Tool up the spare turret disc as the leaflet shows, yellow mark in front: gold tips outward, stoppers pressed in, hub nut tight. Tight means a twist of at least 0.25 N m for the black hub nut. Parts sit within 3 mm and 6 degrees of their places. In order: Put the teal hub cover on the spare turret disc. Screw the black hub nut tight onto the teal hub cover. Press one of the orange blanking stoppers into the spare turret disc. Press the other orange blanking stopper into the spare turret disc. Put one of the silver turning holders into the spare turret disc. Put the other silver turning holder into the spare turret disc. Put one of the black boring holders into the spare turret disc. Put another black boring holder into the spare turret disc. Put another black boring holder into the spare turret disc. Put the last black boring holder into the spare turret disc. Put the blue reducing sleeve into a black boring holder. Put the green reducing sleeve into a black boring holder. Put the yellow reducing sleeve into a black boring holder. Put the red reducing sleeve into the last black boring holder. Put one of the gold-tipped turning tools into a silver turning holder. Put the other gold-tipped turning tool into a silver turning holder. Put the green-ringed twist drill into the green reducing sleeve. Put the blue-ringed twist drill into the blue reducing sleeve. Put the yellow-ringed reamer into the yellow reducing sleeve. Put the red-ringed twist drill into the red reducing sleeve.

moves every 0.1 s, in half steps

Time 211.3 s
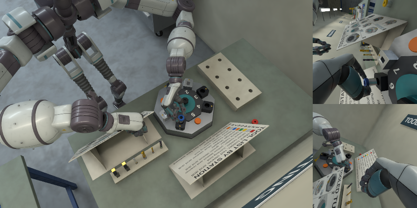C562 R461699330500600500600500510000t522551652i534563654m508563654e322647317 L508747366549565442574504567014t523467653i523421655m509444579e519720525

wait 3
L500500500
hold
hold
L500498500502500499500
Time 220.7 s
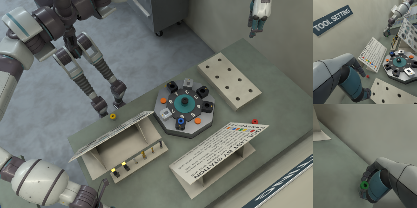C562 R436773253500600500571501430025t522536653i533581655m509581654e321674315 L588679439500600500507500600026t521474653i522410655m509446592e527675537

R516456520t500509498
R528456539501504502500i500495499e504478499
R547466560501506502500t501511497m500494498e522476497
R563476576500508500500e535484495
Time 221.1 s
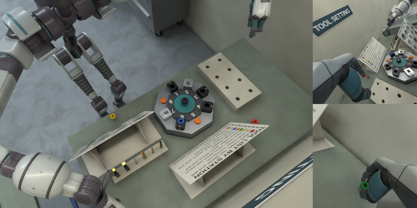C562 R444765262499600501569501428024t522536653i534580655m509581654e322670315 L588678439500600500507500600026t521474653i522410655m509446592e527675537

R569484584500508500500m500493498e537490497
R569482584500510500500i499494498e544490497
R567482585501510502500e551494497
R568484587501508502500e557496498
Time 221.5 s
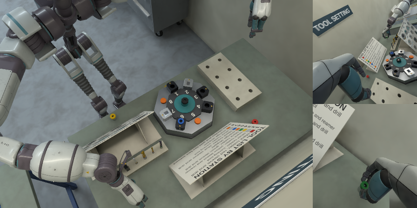C562 R458761281500600501564501423024t522536653i534579654m509580654e331669314 L588679439500600500507500600026t521474653i522410655m509446592e527675537

R570484586500508500500e565492500
R569480584500510500500e569490502
R567484585501510502500e570494504
R567484585501508502500e577496506
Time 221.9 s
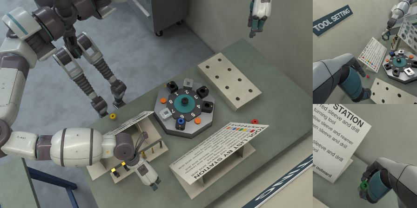C562 R473758299500600501558501418024t522536653i534579654m509580654e345667314 L588679439500600500507500600026t521474653i522410655m509446592e527675537

R567484585498508501500e579492510
R569482584500510500500e581490513
R570482586500508500500e583494516
R567484585500508500500e587492521
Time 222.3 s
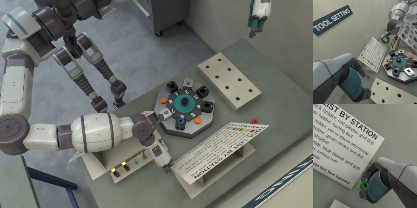C562 R488754317500600501553501415024t522536653i534579654m509580654e362666317 L588679439500600500507500600026t521474653i522410655m509446592e527675537

R567482585500508500500e586492524
R569482584500510500500e592496530
R567486585499510503500e593496534
R569480584498508501500e591494538
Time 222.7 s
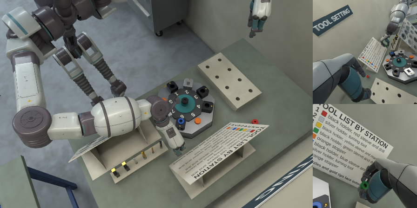C562 R502751334499600501546501411024t522536653i534579654m509580654e381664323 L588678439500600500507500600026t521474653i522410655m509446592e527675537

R568482587500508500500e588496542
R567484585500510500500e589498546
R569482584500510500500e588496552
R567484585500508500500e585502554
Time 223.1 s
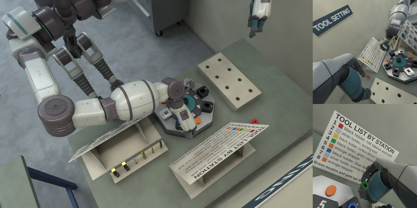C562 R517747353499600501540501408024t522536653i534579654m509580654e400664333 L588679439500600500507500600026t521474653i522410655m509446592e527675537

R569480584500508500500e583498560
R567484585498510501500e586502567
R569482584497510499500e581500571
R567484585499508498500e579502575
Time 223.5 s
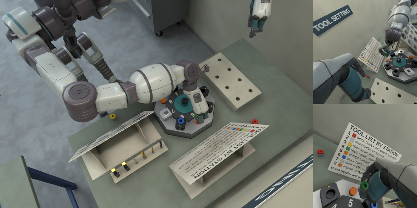C562 R532744371499600500533501406024t522536653i534579654m509580654e418664346 L588679439500600500507500600026t521474653i522410655m509446592e527675537

R566482584500508500500e574502578
R564484580500508500500e569520577
R551502565499506498500e553552561
R537518545499506498500e535570544
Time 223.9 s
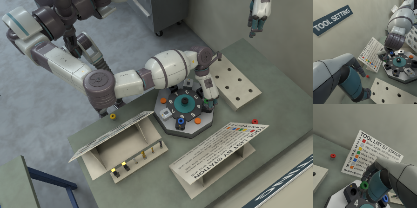C562 R544743386499600501528501404024t522536653i534579654m509580654e432669362 L588679439500600500507500600026t521474653i522410655m509446592e527675537

R520530523e518570527
R508532509e506560513
R501520502e499534503
hold
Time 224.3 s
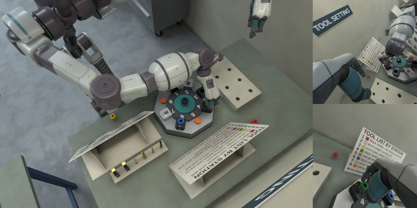C562 R546748388499600501527501404023t522536653i534580654m509579654e434681366 L588679438500600500507500600026t521474653i522410655m509446592e527675537

hold
hold
hold
hold
hold
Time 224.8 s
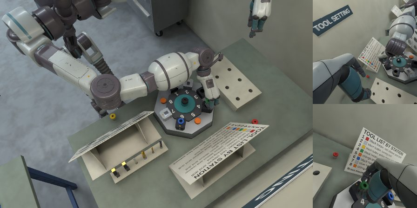C562 R546748388500600500527501404023t522536653i534580654m509579654e434681366 L588679439500600500507500600026t521474653i522410655m509446592e527675537

R499500498
hold
R498500497
hold
